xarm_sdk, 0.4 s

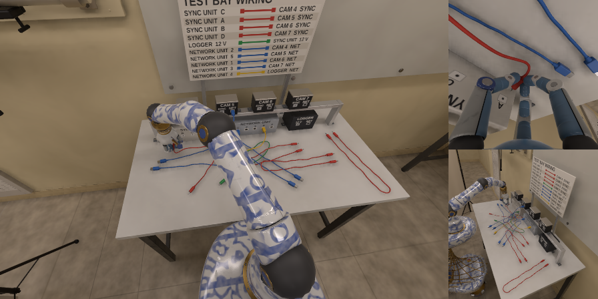R 632 308 844, 20 -1 -98, -14 99 -3, 5, tips 0 -15 146, 6 6 144, -6 7 144. Base. Head -8 50. Camera 17 140 1524, 64 -9 -77, -14 -99 0
arm.set_servo_cartesian([632.0, 308.0, 844.3, -178.0, 11.1, -171.6])
arm.set_gripper_position(32)
arm.move_thumb(0.0, -14.8, 145.9)
arm.move_index(5.9, 5.7, 144.2)
arm.move_middle(-6.0, 6.6, 143.6)
base.move(0.0, 0.0, 0.0)
head.move(-8.0, 50.0)

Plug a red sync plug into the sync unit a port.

arm.set_servo_cartesian([635.4, 293.9, 844.2, -176.9, 14.7, -167.2])
arm.set_gripper_position(0)
arm.move_thumb(0.0, -0.4, 138.6)
arm.move_index(-7.3, -4.4, 134.1)
arm.move_middle(6.1, -3.4, 134.6)
